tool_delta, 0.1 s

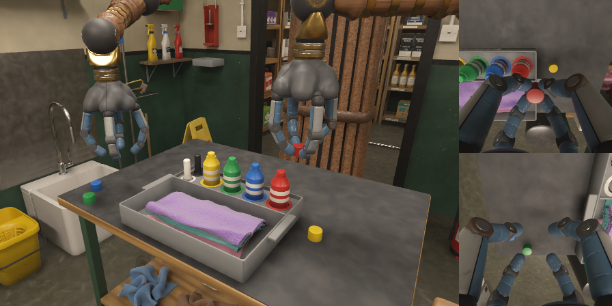R -298 301 786, 1 100 0, 19 0 -98, 62, tips 0 -41 179, 41 0 179, 0 41 179, -41 1 179. L 150 234 622, 0 100 0, 98 0 18, 22, tips 0 20 178, 21 0 178, 0 -21 178, -21 0 178. Base. Camera 428, 0 37 93, 100 0 0

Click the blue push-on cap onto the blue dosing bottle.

R460488515500499500499i500500500m500500500r500500500 L513484499500500500485t502478487i468501479m499532479r530500481 B500500500
